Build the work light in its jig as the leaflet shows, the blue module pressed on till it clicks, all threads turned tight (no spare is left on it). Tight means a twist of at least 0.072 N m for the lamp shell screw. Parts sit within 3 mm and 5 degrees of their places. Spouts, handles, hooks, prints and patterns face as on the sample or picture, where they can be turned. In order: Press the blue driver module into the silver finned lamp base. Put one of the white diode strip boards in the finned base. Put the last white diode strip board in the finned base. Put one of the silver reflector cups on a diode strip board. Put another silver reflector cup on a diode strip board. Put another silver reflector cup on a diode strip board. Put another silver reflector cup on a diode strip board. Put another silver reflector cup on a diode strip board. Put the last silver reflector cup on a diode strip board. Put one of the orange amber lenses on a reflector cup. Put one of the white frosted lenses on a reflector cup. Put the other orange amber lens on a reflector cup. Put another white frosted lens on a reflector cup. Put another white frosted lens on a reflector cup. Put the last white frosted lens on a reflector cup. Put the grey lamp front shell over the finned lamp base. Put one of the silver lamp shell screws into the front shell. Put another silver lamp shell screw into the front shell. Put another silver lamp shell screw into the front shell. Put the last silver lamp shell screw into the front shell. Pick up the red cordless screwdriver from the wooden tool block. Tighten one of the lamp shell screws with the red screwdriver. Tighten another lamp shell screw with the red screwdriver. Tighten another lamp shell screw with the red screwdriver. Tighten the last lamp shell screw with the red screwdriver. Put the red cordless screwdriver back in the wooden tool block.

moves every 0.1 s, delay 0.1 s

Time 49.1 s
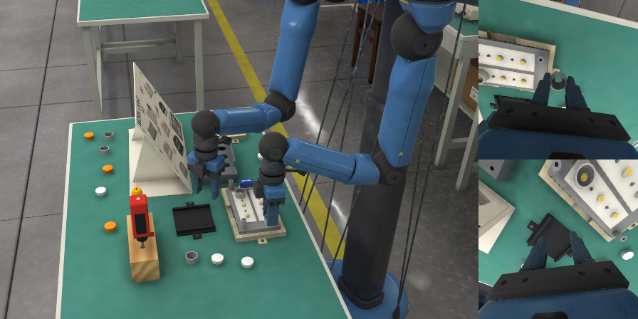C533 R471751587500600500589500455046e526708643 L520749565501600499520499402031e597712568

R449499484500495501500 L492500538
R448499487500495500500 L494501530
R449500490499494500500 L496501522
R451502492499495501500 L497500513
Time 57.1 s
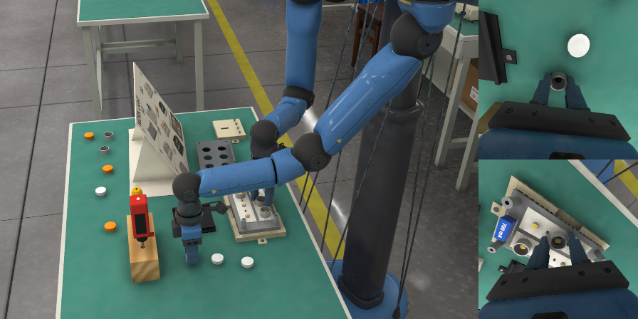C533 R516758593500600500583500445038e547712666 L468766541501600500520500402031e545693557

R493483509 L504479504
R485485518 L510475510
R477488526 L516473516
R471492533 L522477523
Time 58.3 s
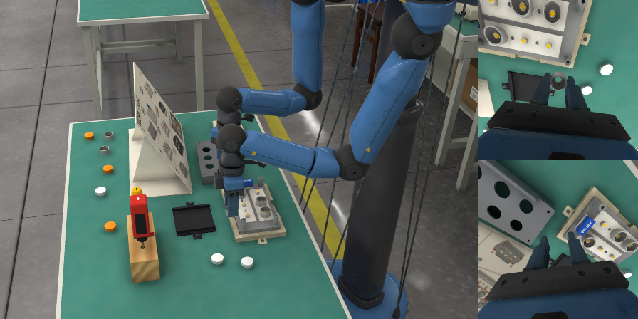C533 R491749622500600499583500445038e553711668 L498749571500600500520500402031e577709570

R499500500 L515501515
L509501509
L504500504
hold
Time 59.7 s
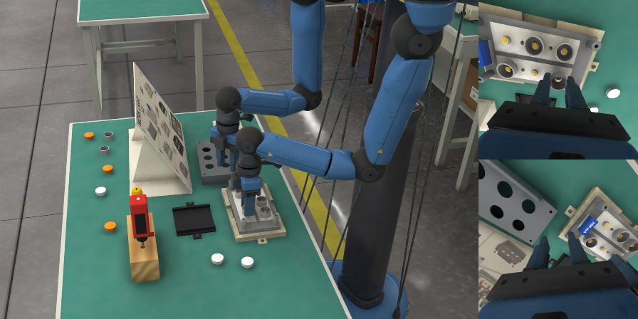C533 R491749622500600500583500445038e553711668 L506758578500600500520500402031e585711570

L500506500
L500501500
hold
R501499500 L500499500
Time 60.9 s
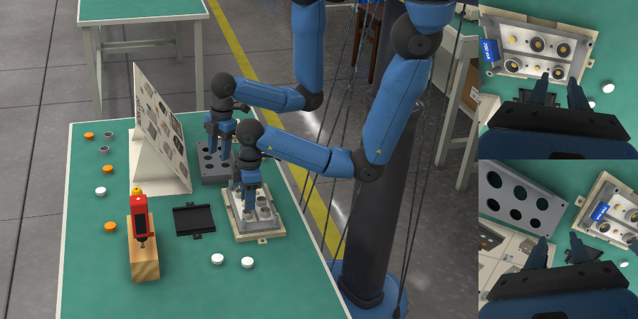C533 R482743630492599492568500427046e555711667 L506750578500600500520500402038e583710570

R481497516496515506500
R481498517496516507500
R481498518496516507500
R480498518497516507500
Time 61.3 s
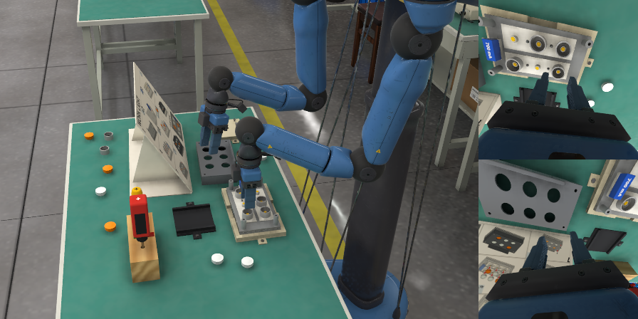C533 R474741637480597489548500412046e558711665 L506749578500600500520500402038e583710570

R480499519497516508500
R481499519498516508500
R481499519498516508500
R479499520498515507500
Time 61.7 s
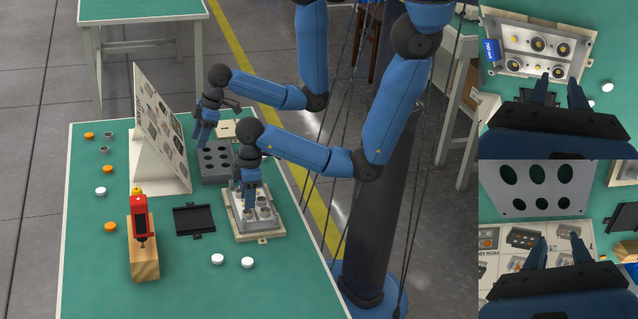C533 R465741646467594491525500403046e559710664 L506749578500600500520500402038e583710570

R476499523499514507500
R473499527500512506500
R472500530
R471500529500502501500
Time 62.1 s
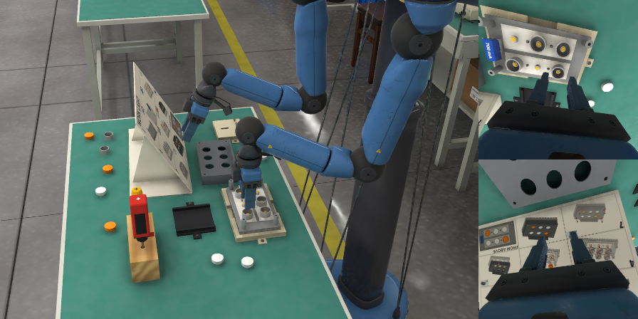C533 R453741657459591496509500400046e554711662 L506749578500600500520500402038e583710570

R476500524
R484499518
R491499510
R496499504
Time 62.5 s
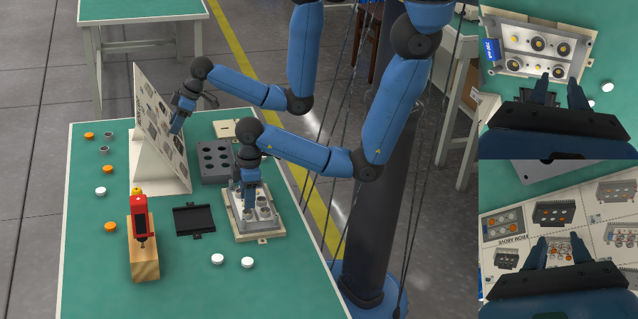C533 R445741665458591496508500400046e546712661 L506749578500600500520500402038e583710570

hold
hold
R500500500
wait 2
B498499501
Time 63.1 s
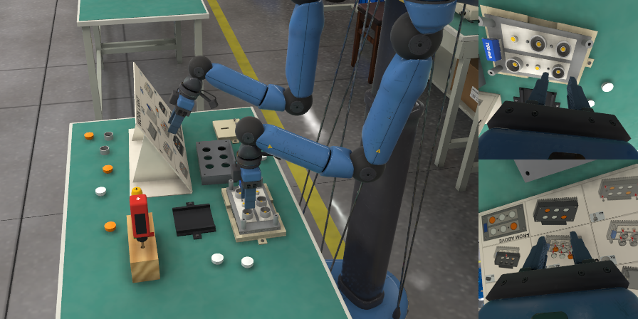C533 R444741666458591497508500400046e545712661 L506749578500600500520500402038e583710570

B495497503
B491495506
B487492508
B483490510
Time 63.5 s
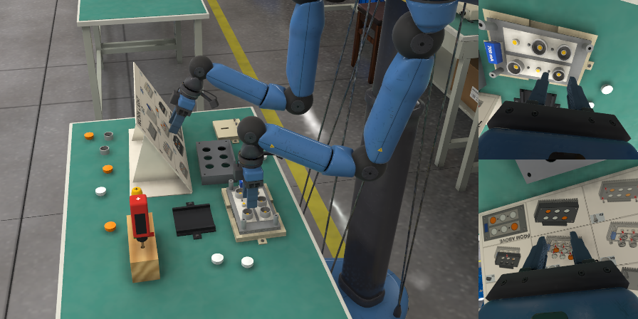C533 R446741667458591496510500401046e547712664 L509749580500600500522500402038e586710574

B479488512
B476486514
B473484515
B470482517
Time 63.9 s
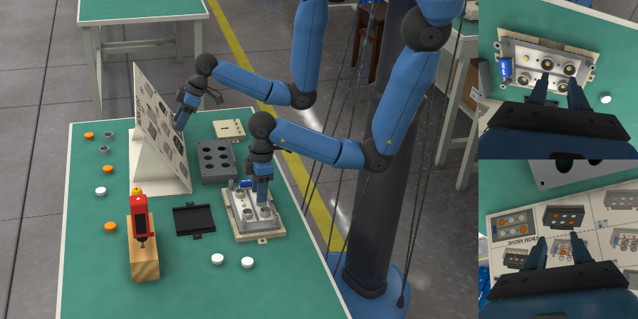C533 R450741671458591494514500401046e551712673 L517749588500600500526500403038e594710584

B467480519
B464478521
B462477523
B459476524
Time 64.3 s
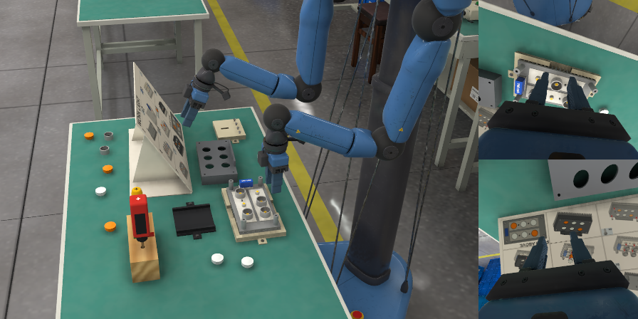C533 R456741679459591492521500402046e556712687 L528749600500600500532500405038e605710601

B457474525
B456473526
B455472527
B453471528
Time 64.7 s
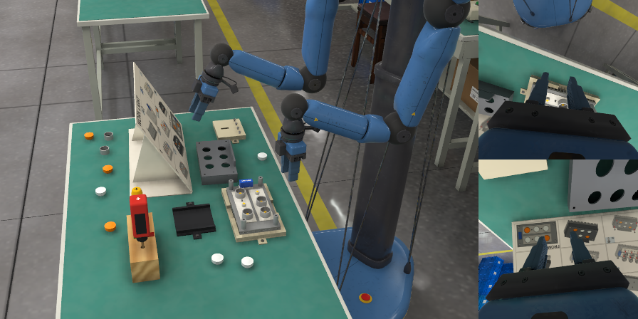C533 R463741688460591488528500404046e562712705 L541749615500600500540500408038e618710623

B451470528
B451470528
B451470529
B450470530
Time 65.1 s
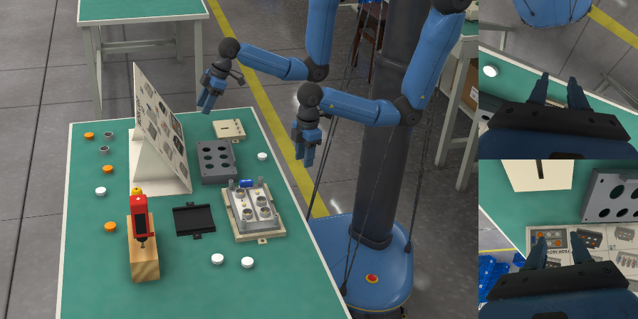C533 R469741700461591485537500407046e567712725 L553749634500600500548500412038e629710648

B450470529
B451470528
B452470528
B453471528
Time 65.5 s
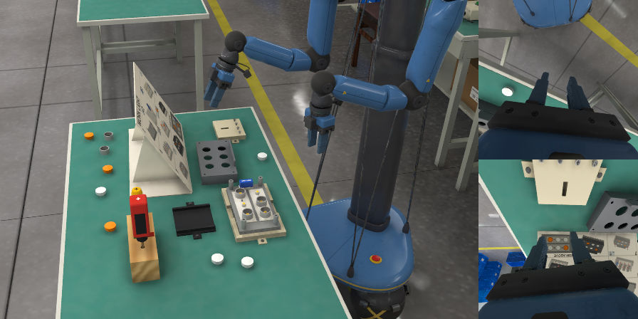C533 R475741712462591481545500411046e570712746 L565749654500600500555500417038e639710675

B454472527
B455473527
B458474525
B460475524
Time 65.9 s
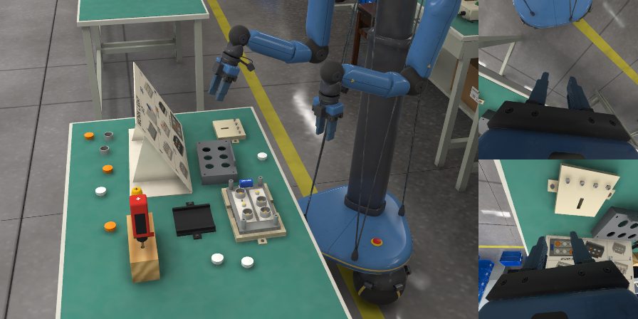C533 R479741723464591478552500415046e571712764 L573749672500600500562500422038e646710700

B461477523
B464479521
B467480519
B470482518
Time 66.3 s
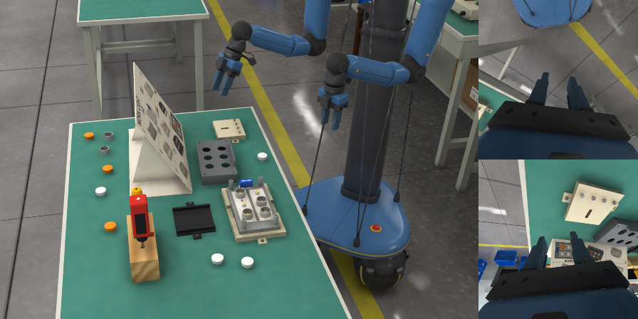C533 R482741732466591476558500418046e570712780 L579749688500600500567500426038e649710720

B472484516
B476486514
B479487512
B483490510
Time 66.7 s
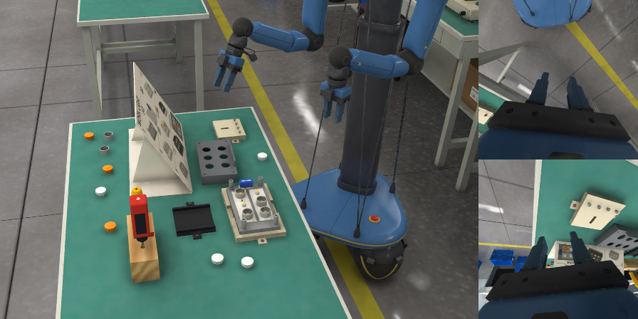C533 R483741739467591474561500421046e570712790 L582749699500600500570500429038e651710734

B486492508
B490494506
B494496504
hold
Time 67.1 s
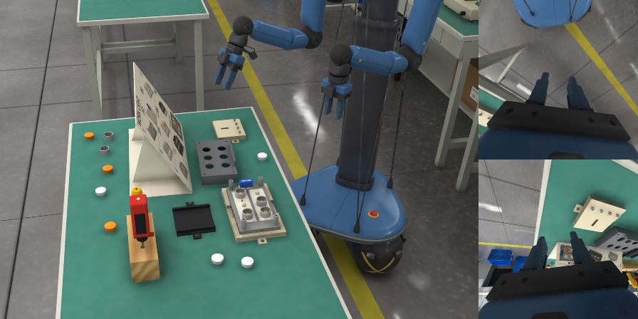C533 R483741741467591473563500422046e569712794 L583749704500600500572500430038e652710740

B499499501
B498496503
B496493506
B493490508
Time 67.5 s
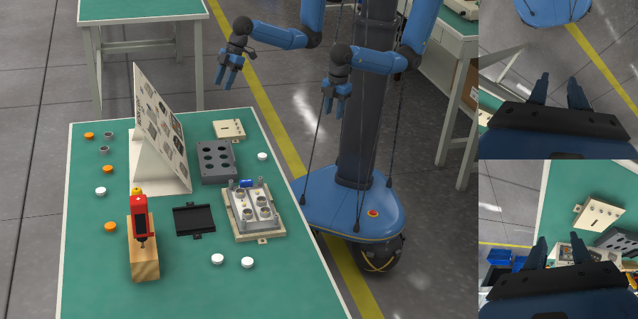C533 R483741741468591474564500423046e568712795 L583749704500600500572500431038e651710742

B491487511
B490484513
B489481516
B487479518
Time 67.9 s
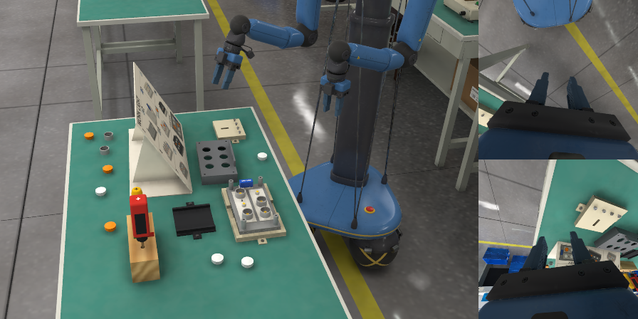C533 R481741742469591472567500426046e563712800 L582749710500600500575500434038e649710750

B486476520
B485474521
B483472523
B481470526
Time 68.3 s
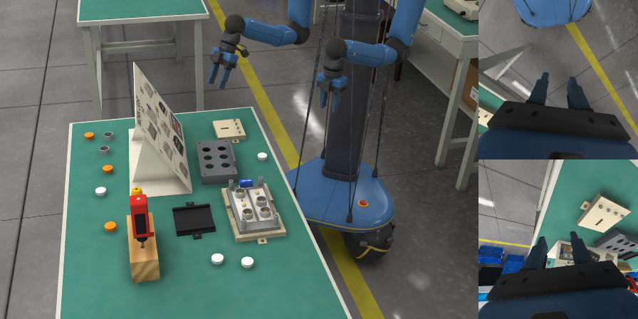C533 R476741744471591470572500430046e555712807 L580749718500600500579500439038e644710762

B480467528
B480465529
B479463530
B478462531
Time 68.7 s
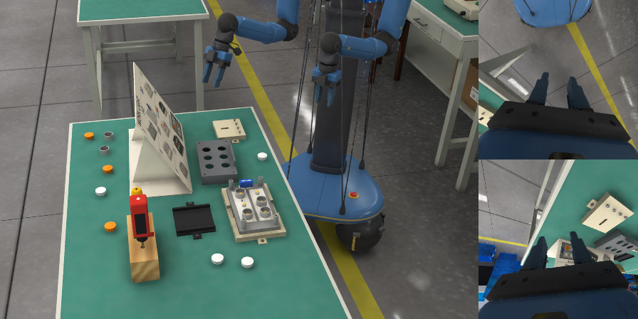C533 R471741745473591468578500437046e544712815 L577749729500600500584500447038e636710779

B477461533
B476460534
B475458535
B475458535
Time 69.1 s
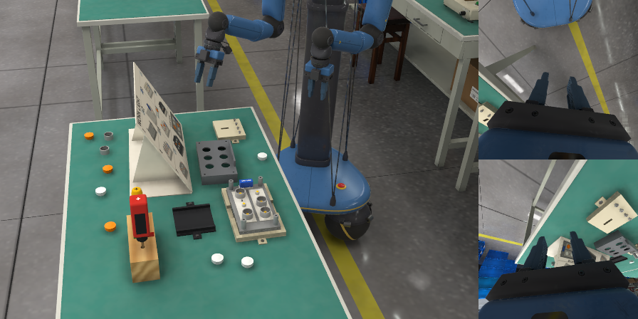C533 R464741746477591465584500445046e529712823 L571749741500600500590500456038e625710797

B475457536
B475456536
B475456536
B475456536
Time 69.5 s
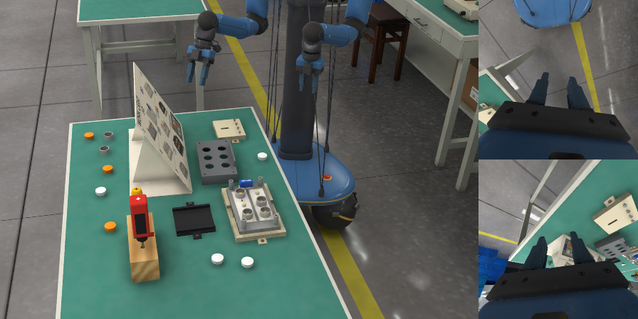C533 R457741747481591463589500455046e513712830 L563749753500600500594500466038e611710815

B475457536
B475457536
B475457536
B475458535
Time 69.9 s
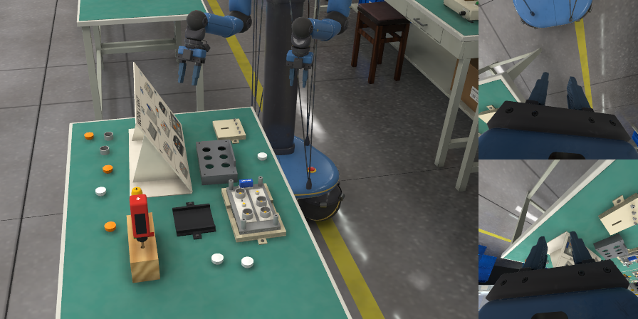C533 R450741746485591461594500465046e496712836 L555749765500600500597500477038e595710831

B476459534
B477461533
B477462532
B478463531
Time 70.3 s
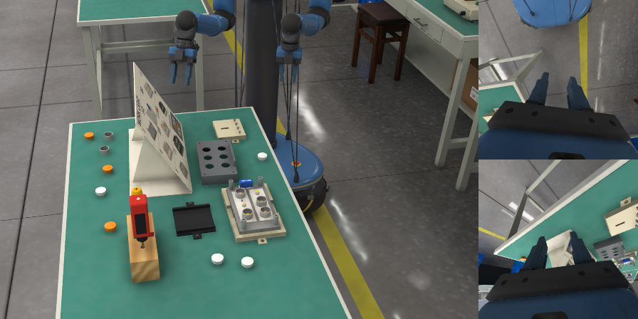C533 R443741745490591459597500475046e480712839 L546749775500600500599500487038e579710845

B480465529
B481467527
B481469526
B482471525
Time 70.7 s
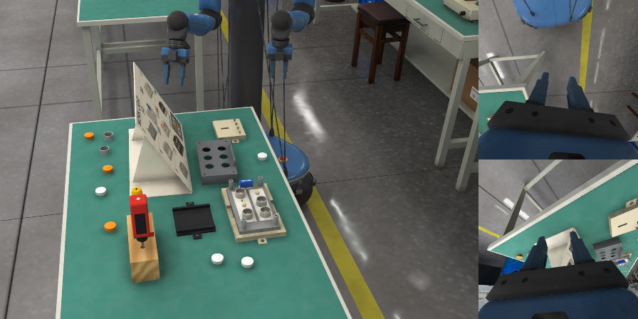C533 R437741744493591459599500484046e466712840 L537749782500600500600500496038e564710855

B484473522
B486476520
B487479518
B488481516
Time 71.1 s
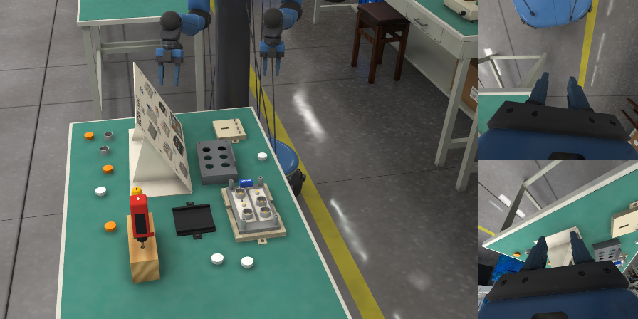C533 R433741742496591458600500490046e456712840 L530749787500600500600500502038e553710861

B490484514
B492487512
B494489509
B495492506
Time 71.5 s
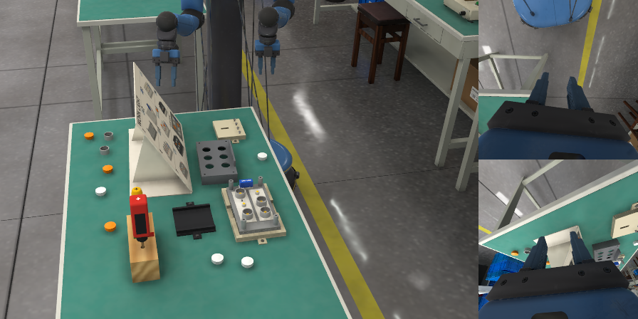C533 R431741741497591458600500494046e450712840 L527749789500600500600500506038e546710864

B497495504
hold
hold
hold
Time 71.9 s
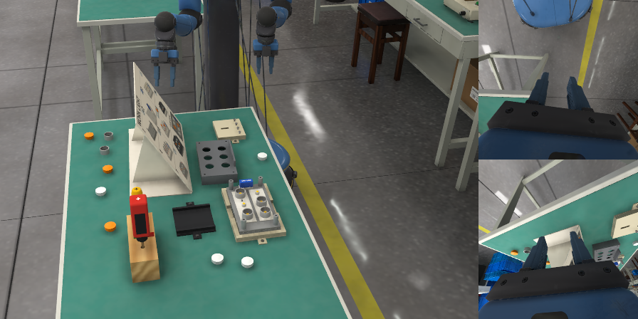C533 R431741741498591458600500495046e449712840 L526749790500600500600500506038e545710865

R497500499
R490501498
R480502495
R470503492
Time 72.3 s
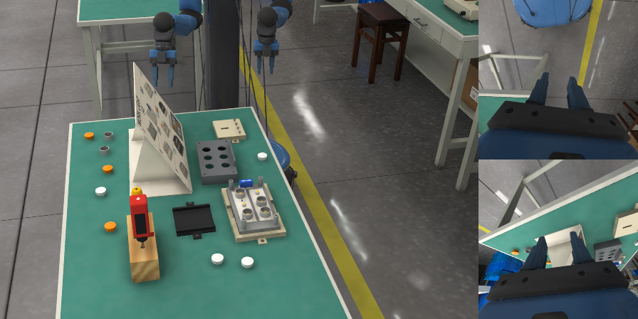C533 R427741740498591458600500495046e448712838 L526749790500600500600500506038e545710865

R463504489
R458505487
R456505485
R455505483
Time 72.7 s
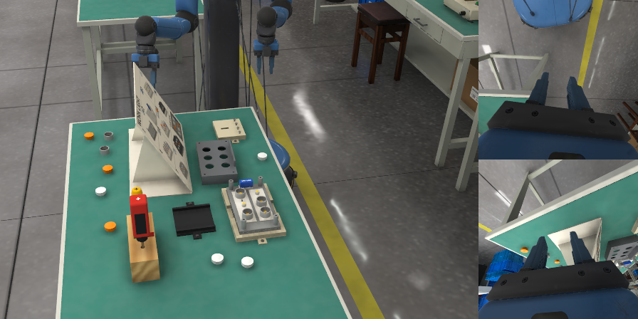C533 R409744734498591458600500495046e443711828 L526749790500600500600500506038e545710865

R455506480
R457506476
R462506469
R467506463
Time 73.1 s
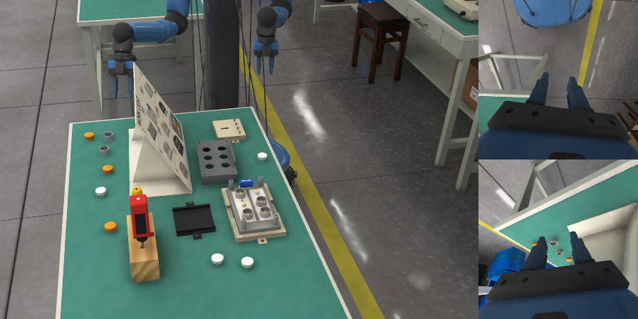C533 R390747723498591458600500495046e433707814 L526749790500600500600500506038e545710865

R478505457
R489505453
R498508455
R503511460499501501500
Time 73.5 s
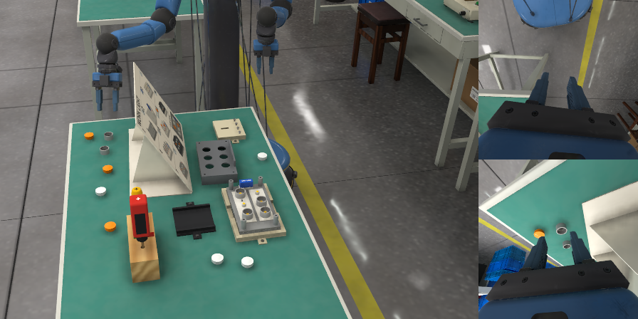C533 R383750703498591458600500495046e424697797 L526749790500600500600500506038e545710865

R505515473
R504516486
R503512495500500500500
R501506498
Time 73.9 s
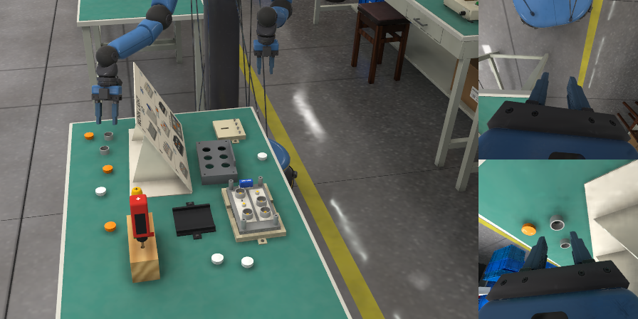C533 R384756695497591458600500494046e423693790 L526749790500600500600500506038e545710865

hold
hold
hold
R501504500
R501509499
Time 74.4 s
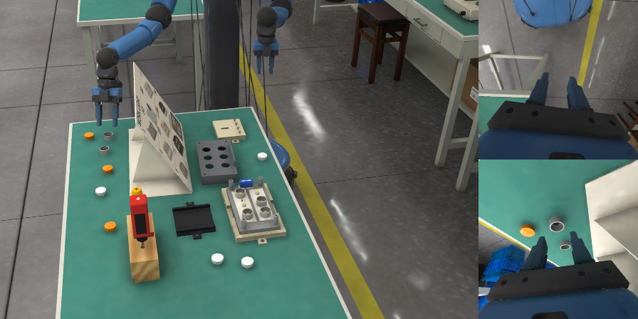C533 R384757695497591458600500494046e423692790 L526749790500600500600500506038e545710865

R500517498
R500523499
R500519499
R500512500
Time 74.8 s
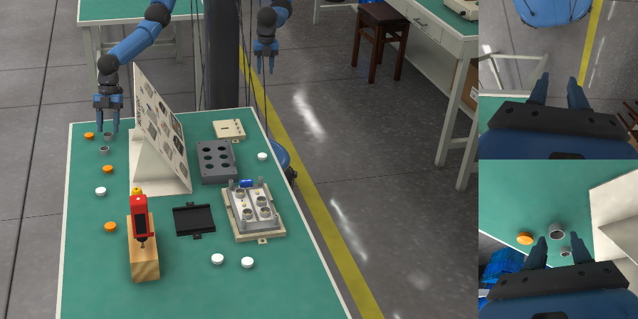C533 R384765694497591458600500494046e421690787 L526749790500600500600500506038e545710865

R500505501
hold
hold
R500499500500500500483
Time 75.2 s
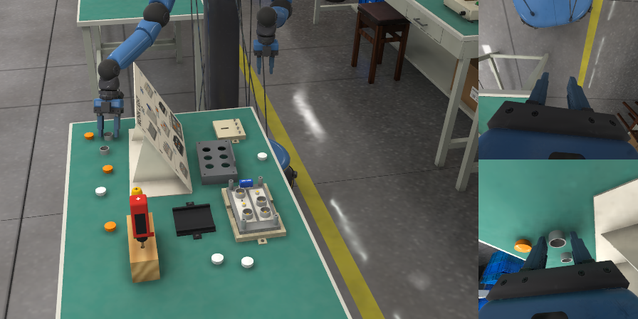C533 R385767694497591458600500494046e421689787 L526749790500600500600500506038e545710865

hold
hold
hold
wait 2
R500500500500500500496
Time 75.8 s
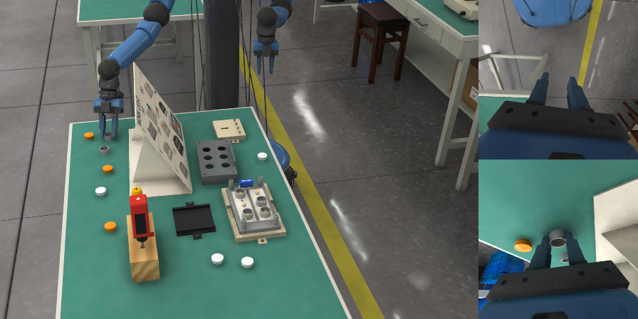C533 R385767694497591458600500494031e421689787 L526749790500600500600500506038e545710865

hold
R500497500
R500492500
R500484500
R500477501500499500500
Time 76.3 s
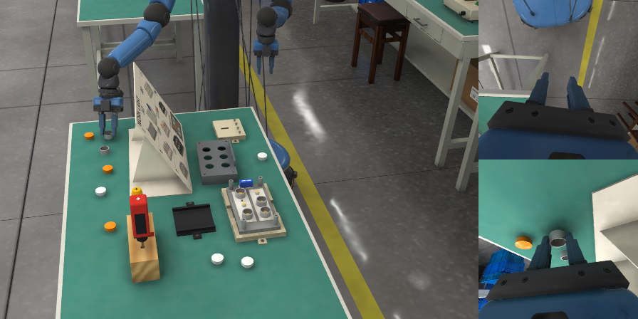C533 R384764694497591458600500494031e422691788 L526749790500600500600500506038e545710865

R499471505500498500500
R497465512500497500500
R495470523500496499500
R491482536500496499500
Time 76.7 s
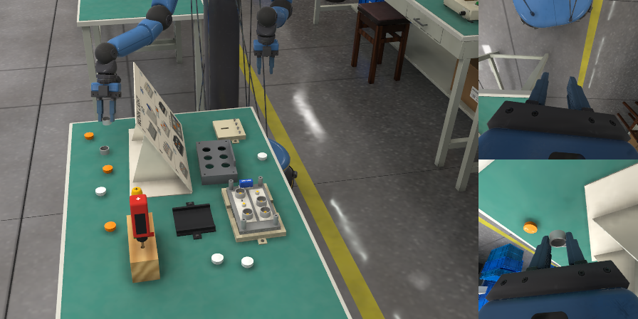C533 R383750700499591458600500498031e423695794 L526749790500600500600500506038e545710865

R489493545500496500500
R488498549500495500500
R491500550500495500500
R497500550500495500500
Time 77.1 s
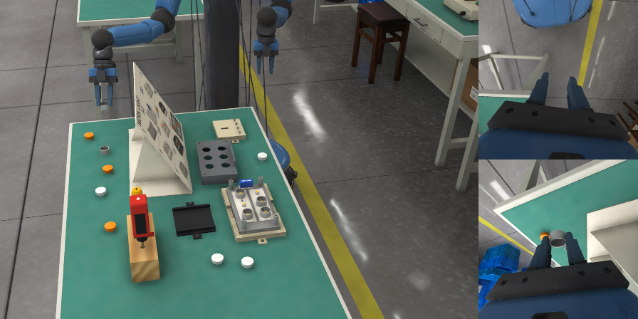C533 R378748721502590457600500505031e425703809 L526749790500600500600500506038e545710865

R509498546500495500500
R522495539501496500500
R535493529501496500500
R546491517500495499500
